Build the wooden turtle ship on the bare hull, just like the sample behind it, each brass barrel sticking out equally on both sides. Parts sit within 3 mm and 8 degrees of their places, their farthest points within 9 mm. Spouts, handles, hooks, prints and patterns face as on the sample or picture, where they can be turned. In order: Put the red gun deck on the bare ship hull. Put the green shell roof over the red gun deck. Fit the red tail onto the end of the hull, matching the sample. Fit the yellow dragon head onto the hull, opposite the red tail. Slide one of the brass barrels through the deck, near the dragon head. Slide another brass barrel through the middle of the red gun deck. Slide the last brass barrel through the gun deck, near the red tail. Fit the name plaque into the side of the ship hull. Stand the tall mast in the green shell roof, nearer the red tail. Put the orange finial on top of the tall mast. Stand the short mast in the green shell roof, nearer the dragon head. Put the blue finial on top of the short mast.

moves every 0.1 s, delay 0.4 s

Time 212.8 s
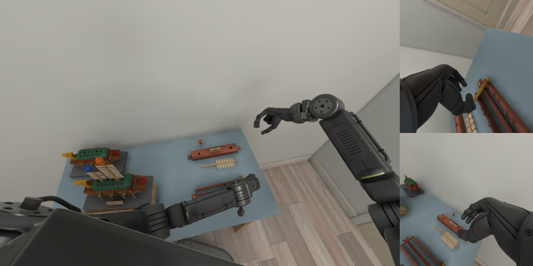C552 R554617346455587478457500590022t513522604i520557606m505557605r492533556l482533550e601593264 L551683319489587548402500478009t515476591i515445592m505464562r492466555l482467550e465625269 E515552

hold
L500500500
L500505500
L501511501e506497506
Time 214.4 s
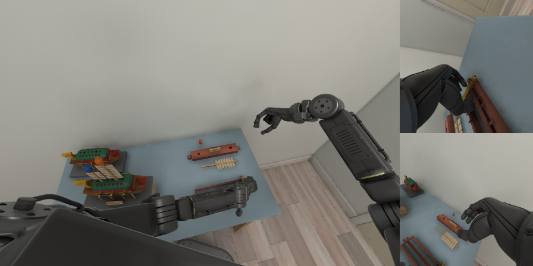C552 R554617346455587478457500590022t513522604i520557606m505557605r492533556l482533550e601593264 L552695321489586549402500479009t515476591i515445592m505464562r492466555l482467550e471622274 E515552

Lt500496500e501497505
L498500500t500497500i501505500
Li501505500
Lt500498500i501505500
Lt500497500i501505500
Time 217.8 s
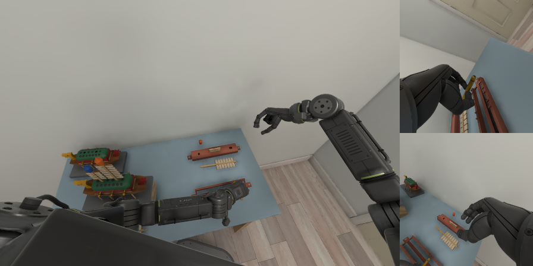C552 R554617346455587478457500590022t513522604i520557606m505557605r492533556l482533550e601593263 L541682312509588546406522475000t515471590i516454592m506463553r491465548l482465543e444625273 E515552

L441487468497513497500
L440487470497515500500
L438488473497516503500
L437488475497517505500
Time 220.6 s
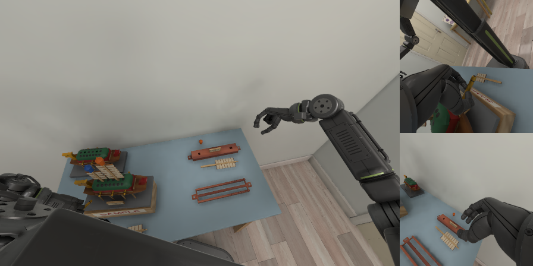C552 R554617346455587478457500590022t513522604i520557606m505557605r492533556l482533550e602593264 L395653283508598516407502537000t515471590i516454592m506463553r491465548l482465543e375540263 E515552

L463510547510483502500
L477517552511482503500
L494524554512483504500
L509529554512486506500
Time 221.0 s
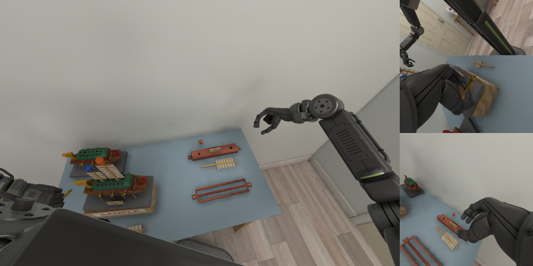C552 R554617346455587478457500590022t513522604i520557606m505557605r492533556l482533550e602593264 L375651292505597522403500525000t515471590i516454592m506463553r491465548l482465543e374543264 E515552

L522533551512488508500
L531534548512491509500
L536534543511493509500
L537534538509495509500
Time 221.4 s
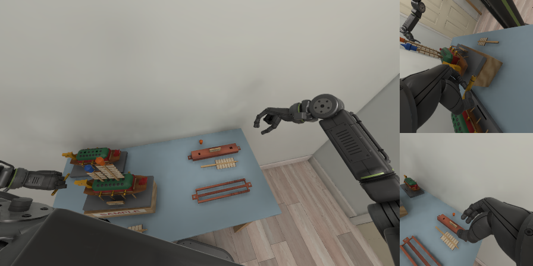C552 R554617346455587478457500590022t513522604i520557606m505557605r492533556l482533550e602593264 L367656307499595532400496508000t515471590i516454592m506463553r491465548l482465543e375553268 E515552

L530533529506496507500
L520531519504498504500
L510526511
L505520506
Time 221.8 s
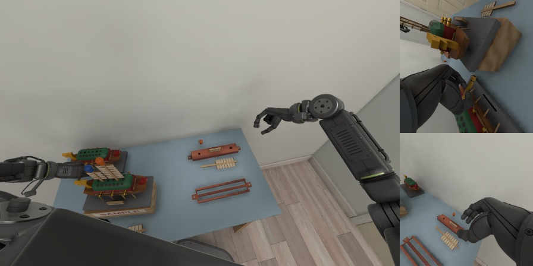C552 R554617346455587478457500590022t513522604i520557606m505557605r492533556l482533550e602593264 L375668326485588544401486495000t515471590i516454592m506463553r491465548l482465543e377562272 E515552

L502512503501500501500
hold
L501502499
hold
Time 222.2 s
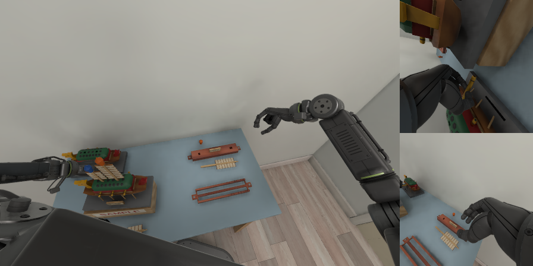C552 R554617346455587478457500590022t513522604i520557606m505557605r492533556l482533550e602593263 L381677333481586548402482492000t515471590i516454592m506463553r491465548l482465543e380571276 E515552

hold
L501499499
hold
hold
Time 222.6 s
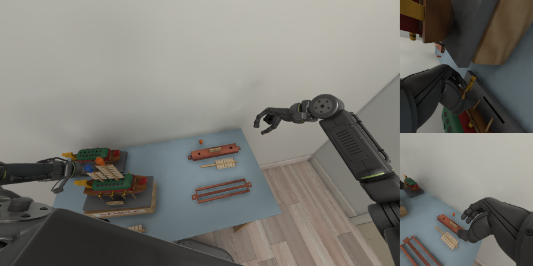C552 R554617346455587478457500590022t513522604i520557606m505557605r492533556l482533550e602593264 L381681334480585548402482492000t515471590i516454592m506463553r491465548l482465543e381574278 E515552

L502498498
hold
L502498498
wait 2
L501499500499500500500
L501499501
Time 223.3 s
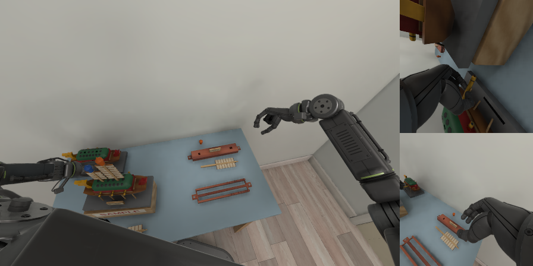C552 R554617346455587478457500590022t513522604i520557606m505557605r492533556l482533550e602593264 L382681334480585548402481492000t515471590i516454592m506463553r491465548l482465543e381574278 E515552

L501499503499499500500
L501498504
L501498505
L500499505500500500500
hold
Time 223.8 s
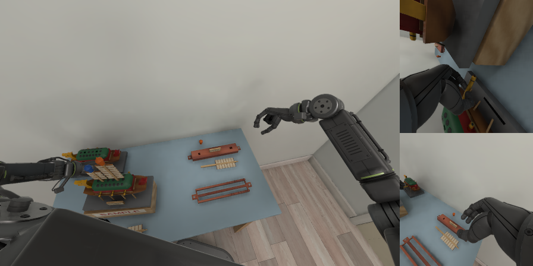C552 R554617346455587478457500590022t513522604i520557606m505557605r492533556l482533550e602593264 L382681334480586547402481492000t515471590i516454592m506463553r491465548l482465543e382574278 E515552

hold
L501499500
hold
hold
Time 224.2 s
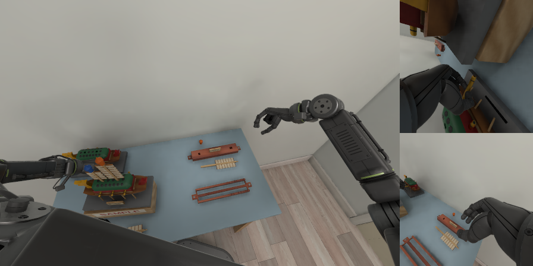C552 R554617346455587478457500590022t513522604i520557606m505557605r492533556l482533550e602593264 L382680336479586547402481491000t515471590i516454592m506463553r491465548l482465543e382575279 E515552

L500499503
L500499508
L499499512
L499499513
L499499513
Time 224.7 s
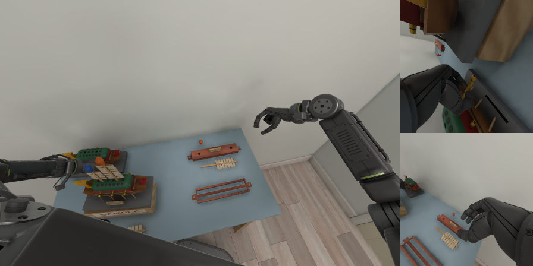C552 R554617346455587478457500590022t513522604i520557606m505557605r492533556l482533550e602593264 L382681336480586547402481491000t515471590i516454592m506463553r491465548l482465543e382575279 E515552

L500499511
L500499507
hold
hold
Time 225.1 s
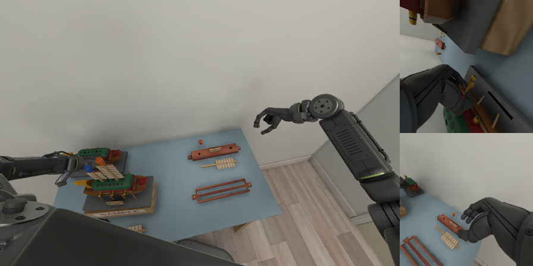C552 R554617346455587478457500590022t513522604i520557606m505557605r492533556l482533550e602593264 L381681340480586547402482492000t515471590i516454592m506463553r491465548l482465543e384577281 E515552

hold
hold
hold
hold
